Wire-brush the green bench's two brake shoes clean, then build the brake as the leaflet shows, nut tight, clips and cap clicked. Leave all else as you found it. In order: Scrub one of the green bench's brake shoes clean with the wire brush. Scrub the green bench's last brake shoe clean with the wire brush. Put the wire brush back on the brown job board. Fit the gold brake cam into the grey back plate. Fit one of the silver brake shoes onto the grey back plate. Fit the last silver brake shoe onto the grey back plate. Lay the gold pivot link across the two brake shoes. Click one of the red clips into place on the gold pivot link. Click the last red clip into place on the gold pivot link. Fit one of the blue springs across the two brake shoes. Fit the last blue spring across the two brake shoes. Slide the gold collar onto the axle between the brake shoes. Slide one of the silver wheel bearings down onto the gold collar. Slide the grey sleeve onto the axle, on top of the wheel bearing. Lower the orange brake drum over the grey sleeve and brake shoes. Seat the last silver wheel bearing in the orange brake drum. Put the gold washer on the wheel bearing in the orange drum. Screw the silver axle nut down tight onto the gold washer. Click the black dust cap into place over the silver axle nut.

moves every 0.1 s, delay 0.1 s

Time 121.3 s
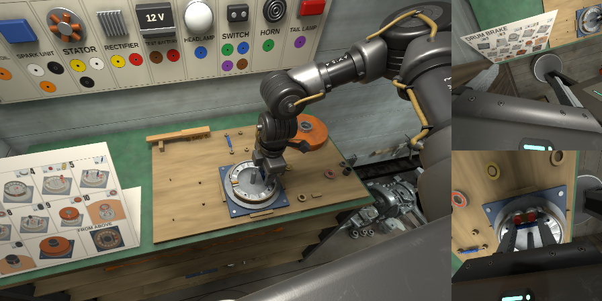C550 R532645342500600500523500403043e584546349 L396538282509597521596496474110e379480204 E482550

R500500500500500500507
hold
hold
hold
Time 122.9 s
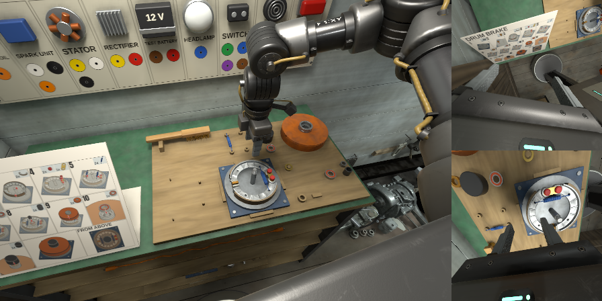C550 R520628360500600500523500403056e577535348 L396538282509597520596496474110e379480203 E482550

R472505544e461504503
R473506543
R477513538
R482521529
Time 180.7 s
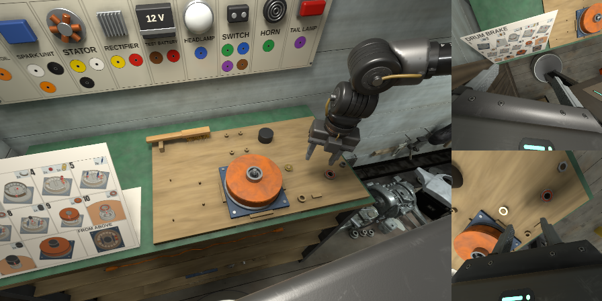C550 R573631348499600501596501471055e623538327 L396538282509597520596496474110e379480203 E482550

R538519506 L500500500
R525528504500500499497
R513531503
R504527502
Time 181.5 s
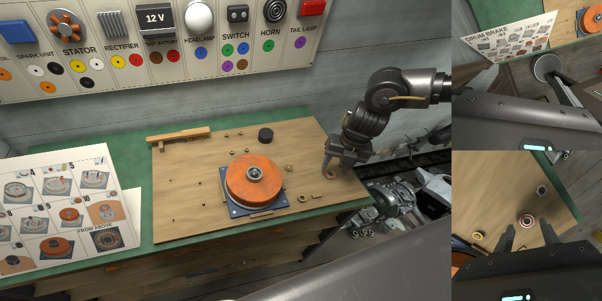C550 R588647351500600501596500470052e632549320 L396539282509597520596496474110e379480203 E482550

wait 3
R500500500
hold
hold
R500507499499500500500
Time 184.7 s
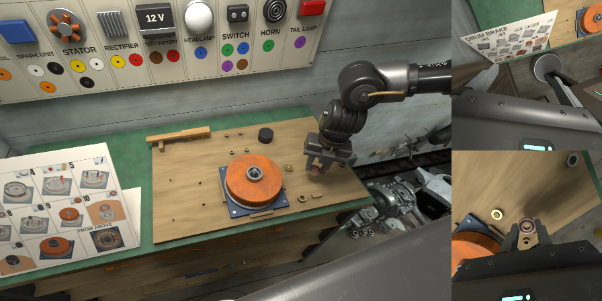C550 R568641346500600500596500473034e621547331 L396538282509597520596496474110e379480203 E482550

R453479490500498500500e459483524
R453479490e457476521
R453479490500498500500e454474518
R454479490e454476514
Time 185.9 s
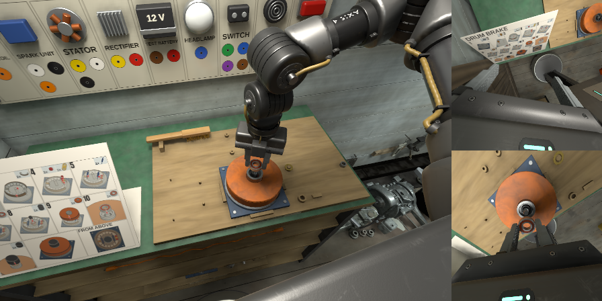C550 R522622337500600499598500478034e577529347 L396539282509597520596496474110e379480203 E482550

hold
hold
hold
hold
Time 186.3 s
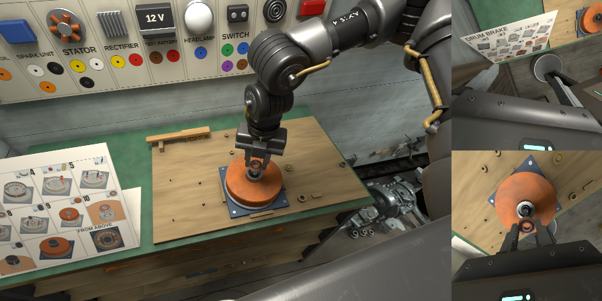C550 R522622337500600499598500478034e577529347 L396539282509597520596496474110e379480203 E482550

hold
R501508505
R502515509501500500500
R502518508
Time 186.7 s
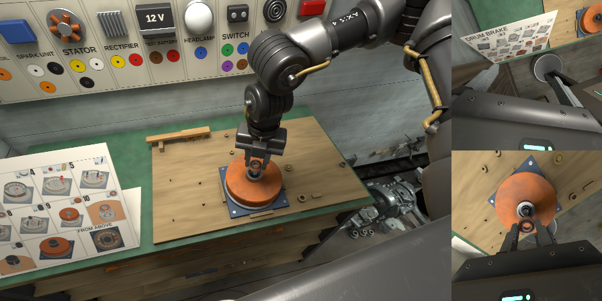C550 R522624338500600499598500478034e577530347 L396538282509597520596496474110e379480203 E482550

R501517505
R500516501
R500514500
R500512500
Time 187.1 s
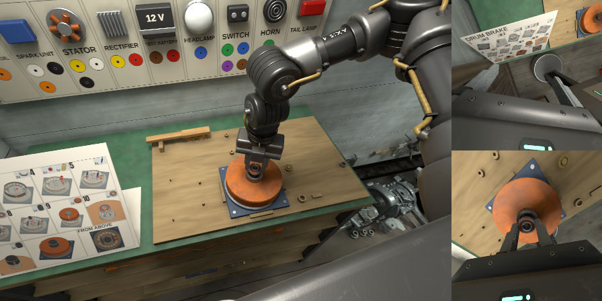C550 R523631340500600500598500478034e577536348 L396538282509597520596496474110e379480203 E482550

R500509500
R500506500
R500506500
hold
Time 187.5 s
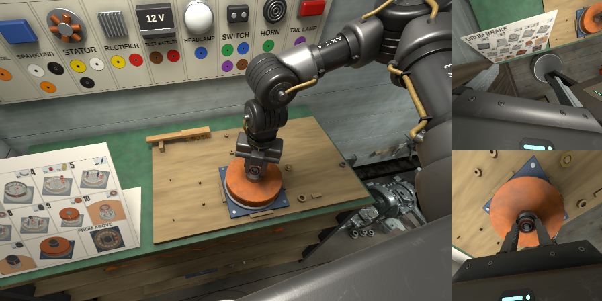C550 R523634340500600500598500478034e577539349 L396539282509597520596496474110e379481204 E482550

hold
hold
hold
R500503500
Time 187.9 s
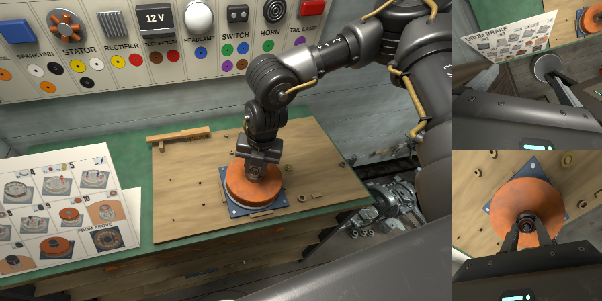C550 R523635340500600501598500478034e577539349 L396539282509597520596496474110e379481203 E482550

R499502500
hold
R498502499
hold
R499502498
R500502498
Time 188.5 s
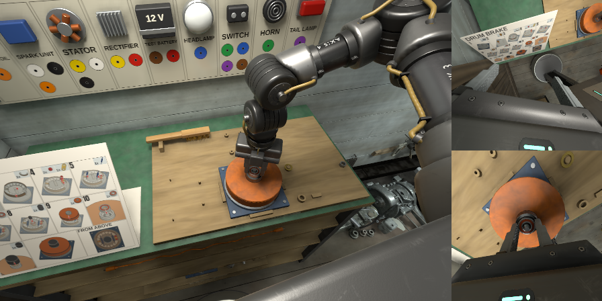C550 R523635340500600501598500478034e576539349 L396538282509597520596496474110e379480203 E482550

R501502498
hold
R501502499
R501501500
R500501501
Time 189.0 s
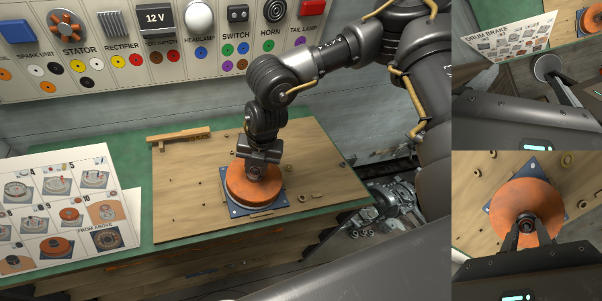C550 R523635340500600501598500478034e577539349 L396538282509597520596496474110e379480203 E482550

R499501500
hold
R499501499
hold
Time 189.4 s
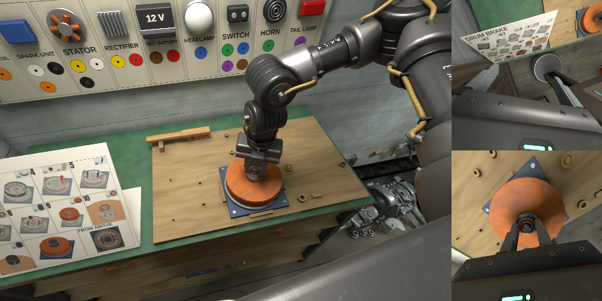C550 R523635340500600500598500478034e577539349 L396538282509597520596496474110e379480203 E482550

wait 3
R499502499
hold
hold
R500503499
hold
hold
R500502499
R500501499499500500510
R499500499500500500506
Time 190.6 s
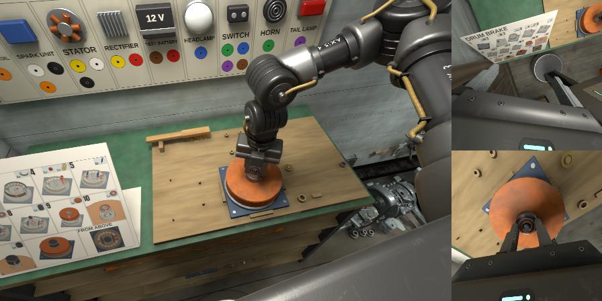C550 R523635340500600500598500478034e577539349 L396539282509597520596496474110e379480203 E482550

R499500500500500500500
hold
hold
hold
R500495500
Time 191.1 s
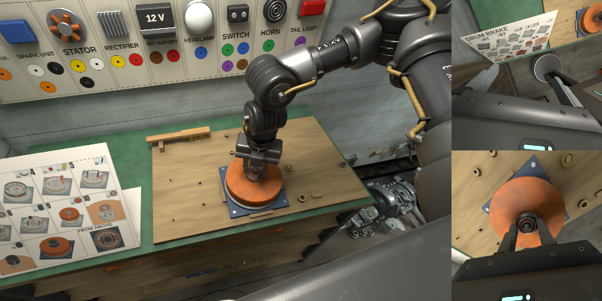C550 R523635340500600500598500478040e577539349 L396538282509597520596496474110e379480203 E482550

R500491499500500500477
R500493499
hold
R497499501
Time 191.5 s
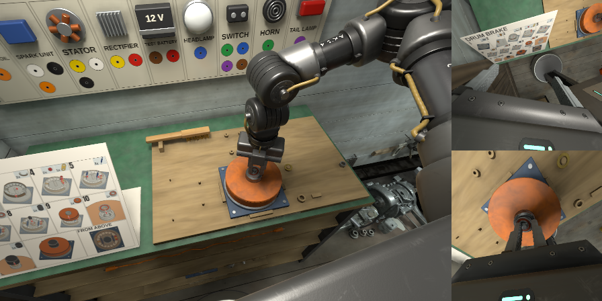C550 R523633340500600500598500478019e577538349 L396538282509597520596496474110e378480203 E482550

hold
R500504500
R501507499
R501508499
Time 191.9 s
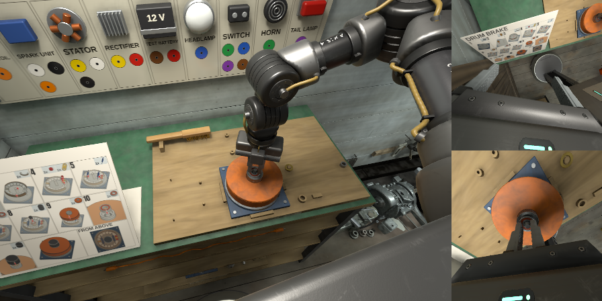C550 R523633340500600500598500478017e577538349 L396539282509597520596496474110e379480203 E482550

R500508500
R500509500
R500510500
R500513500e496506501
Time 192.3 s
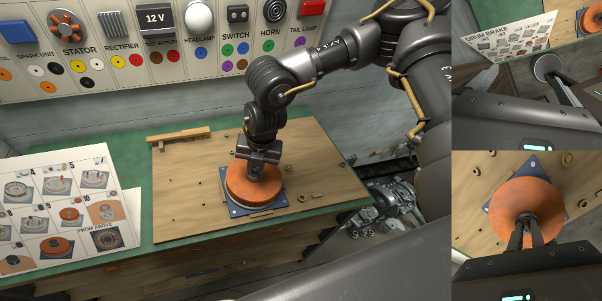C550 R523635340500600500598500478017e577540349 L396539282509597520596496474110e379480204 E482550

R500515500
R500517501
R500519501
hold
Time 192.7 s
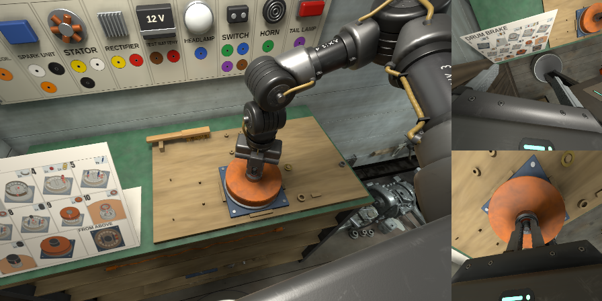C549 R523636341500600501598500478017e576539350 L396539282509597521596496474110e379481204 E482550

hold
hold
R500508500
R501496501
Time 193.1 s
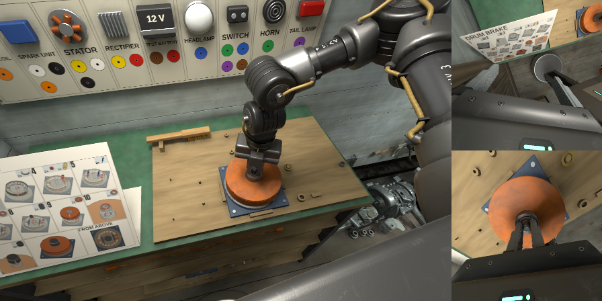C549 R523635341500600501598500478017e576539350 L396539282509597521596496474110e379481205 E482550

R507482504
R515472508500500501524
R527480512
R538493518
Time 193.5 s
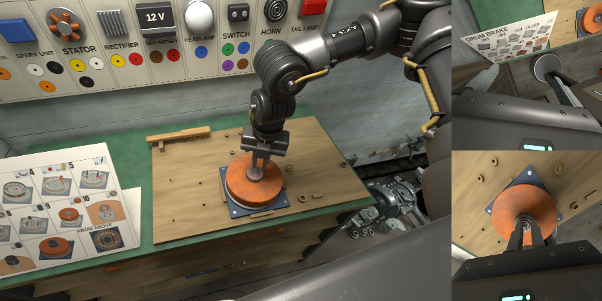C550 R527628342500600500598500478023e581535347 L396538282509597520596496474110e380480203 E482550

R543503524e539502488
R544507525e537504487
R542509523e534508487
R538513520501499499500e528511489
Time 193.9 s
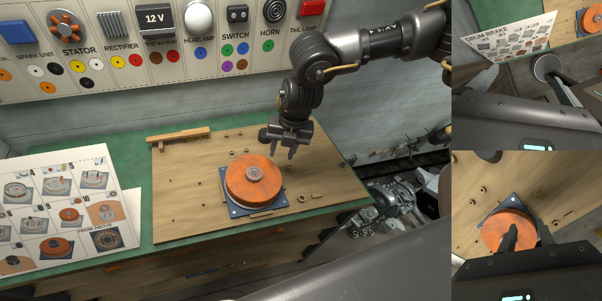C550 R545630352499600499598500478041e598535342 L396539282509597520596496474110e379481203 E482550

R527524514e518514494
R515534508
R506534504
R501528502
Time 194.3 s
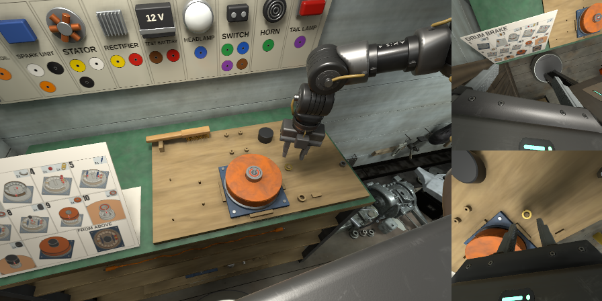C550 R555640357500600500598500479041e606541340 L396538282509597520596496474110e379480203 E482550

R500518500
R500509498
R500503499
hold
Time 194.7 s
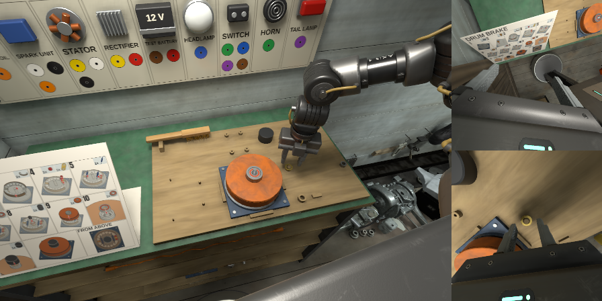C550 R555647357500600500598500479041e605546341 L396538282509597520596496474110e379480203 E482550

hold
hold
hold
R500500500
hold
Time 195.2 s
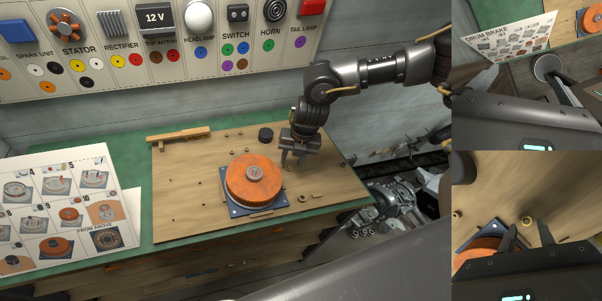C550 R555647357500600500598500479041e605547341 L396538282509597520596496474110e379480203 E482550

hold
R499506500
R499512499
R500513499
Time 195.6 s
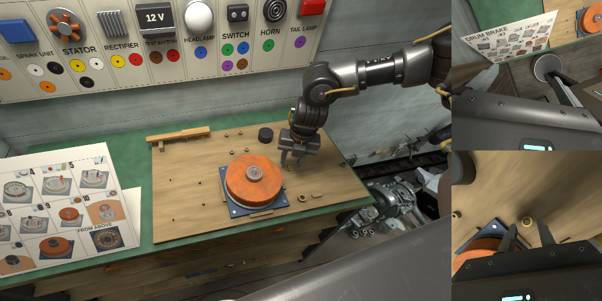C550 R555649357500600500598500479041e605547341 L396538282509597520596496474110e379480203 E482550

R500511500499500501500
R500508500
R500504500
hold
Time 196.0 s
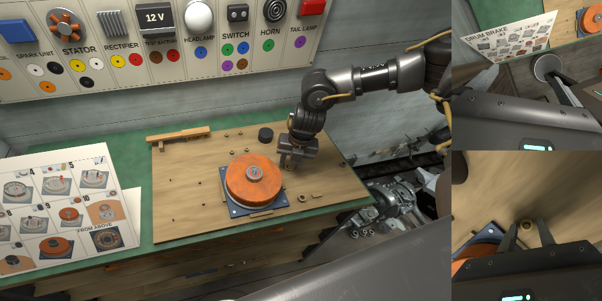C550 R555653357499600499598500479041e604550341 L396538282509597520596496474110e379480203 E482550

hold
R500500500500500500460
R500500500
hold
hold
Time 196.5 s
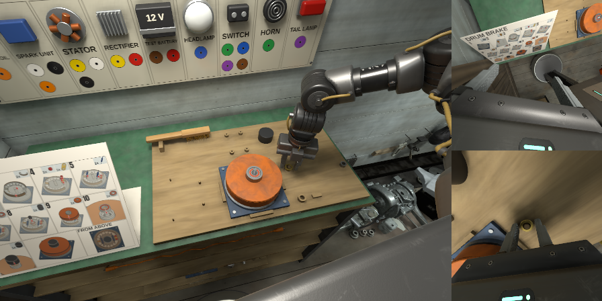C550 R555653357499600499598500479027e604551341 L396538282509597520596496474110e379480203 E482550

hold
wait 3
R500496500
R500489500
R498473499
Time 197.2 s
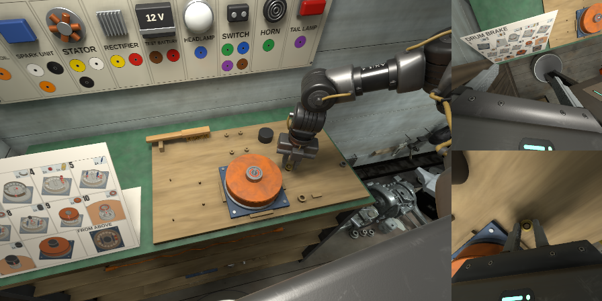C550 R555652357499600499598500479026e604550341 L396538282509597520596496474110e379480203 E482550

R495458497e501472497
R484457490500499500500
R472466483500498499500
R462475478500497499500
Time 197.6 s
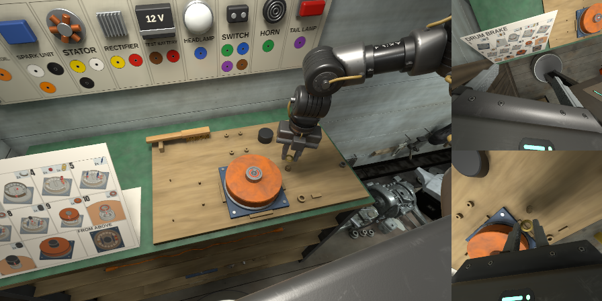C550 R550637354499600500598501480026e604541341 L396539282509597520596496474110e379480203 E482550

R457479475500497500500
R456481473499497500500
R457481474499497500500e458483509
R467486480e468485506
